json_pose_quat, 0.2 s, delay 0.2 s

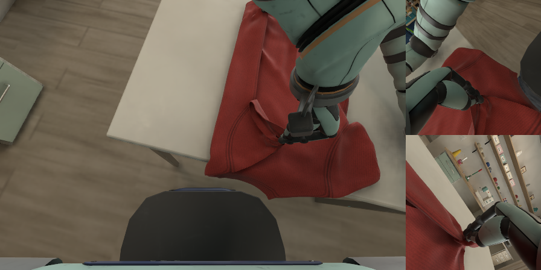R 639 -147 45, 35 32 -88, 28 86 43, 0, tips 9 36 104, 18 38 104, 3 43 107. L 316 -144 64, -11 33 -94, 20 93 31, 0, tips 10 -40 103, 17 -33 102, 3 -43 106. Base. Head 0 54. Camera 235 1 373, 27 0 -96, 0 -100 0
{"right": {"position": [0.639, -0.147, 0.045], "rotation": [0.145, 0.179, 0.953, 0.197], "gripper": 0.000, "thumb": [0.009, 0.036, 0.104], "index": [0.018, 0.038, 0.104], "middle": [0.003, 0.043, 0.107]}, "left": {"position": [0.316, -0.144, 0.064], "rotation": [0.072, -0.090, -0.980, -0.162], "gripper": 0.000, "thumb": [0.010, -0.040, 0.103], "index": [0.017, -0.033, 0.102], "middle": [0.003, -0.043, 0.106]}, "base": [0.000, 0.000, 0.000], "head": [-0.002, 0.941]}

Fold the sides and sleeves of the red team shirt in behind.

{"right": {"position": [0.640, -0.148, 0.045], "rotation": [0.145, 0.180, 0.953, 0.198], "thumb": [0.020, 0.074, 0.076], "index": [0.013, 0.012, 0.087], "middle": [0.005, 0.025, 0.095]}, "left": {"position": [0.316, -0.145, 0.064], "rotation": [0.072, -0.090, -0.980, -0.163], "thumb": [0.019, -0.075, 0.077], "index": [0.013, -0.013, 0.086], "middle": [0.005, -0.026, 0.096]}}
